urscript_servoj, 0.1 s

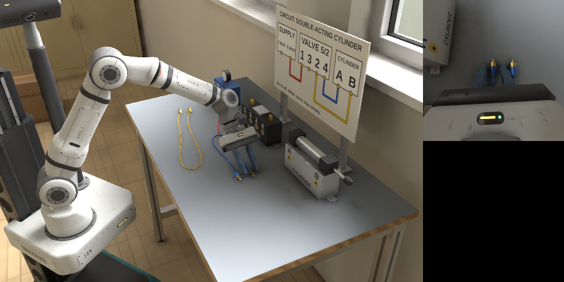R joints -50 28 96 -48 59 107, 533 352 17, 56 -32 -77, -50 -87 0, 30. Torso joints 256. Base. Camera 1007 -526 765, -48 69 -54, 84 54 -6
servoj([-0.8810, 0.4851, 1.6728, -0.8305, 1.0328, 1.8669])
rq_move(184)
set_torso([0.256])
set_base([0.000, 0.000, 0.0000])

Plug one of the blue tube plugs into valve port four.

servoj([-0.8809, 0.4849, 1.6736, -0.8309, 1.0323, 1.8675])
rq_move(254)
set_base([0.000, 0.000, 0.0001])
